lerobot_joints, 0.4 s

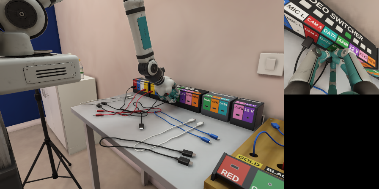R joints 7 49 117 -9 -33 114, 667 -57 66, 72 -1 -69, -26 -93 -25, 13, tips 0 -12 143, 11 -4 143, 5 9 142, -8 20 145, -18 -11 145. Torso joints 807. Base. Camera -31 -608 350, 62 72 -29, 75 -66 -3
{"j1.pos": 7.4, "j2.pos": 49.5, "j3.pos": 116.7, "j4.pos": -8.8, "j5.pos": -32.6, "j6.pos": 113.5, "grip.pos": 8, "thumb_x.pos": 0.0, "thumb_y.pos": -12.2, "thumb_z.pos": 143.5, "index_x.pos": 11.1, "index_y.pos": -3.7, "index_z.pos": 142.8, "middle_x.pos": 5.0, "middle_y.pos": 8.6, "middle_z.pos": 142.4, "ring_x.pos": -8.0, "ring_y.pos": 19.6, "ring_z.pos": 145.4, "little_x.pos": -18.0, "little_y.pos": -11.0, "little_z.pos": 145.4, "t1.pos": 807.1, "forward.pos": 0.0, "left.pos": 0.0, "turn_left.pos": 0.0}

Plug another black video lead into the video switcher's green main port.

{"j1.pos": 7.3, "j2.pos": 49.8, "j3.pos": 116.1, "j4.pos": -8.8, "j5.pos": -32.5, "j6.pos": 113.5, "grip.pos": 9, "thumb_x.pos": 0.0, "thumb_y.pos": -14.9, "thumb_z.pos": 145.4, "index_x.pos": 14.8, "index_y.pos": -4.6, "index_z.pos": 144.8, "middle_x.pos": 8.7, "middle_y.pos": 11.4, "middle_z.pos": 144.3, "ring_x.pos": -10.9, "ring_y.pos": 14.5, "ring_z.pos": 144.3, "little_x.pos": -18.0, "little_y.pos": -6.0, "little_z.pos": 144.4, "t1.pos": 807.0, "forward.pos": 0.1, "left.pos": 0.0, "turn_left.pos": 0.0}
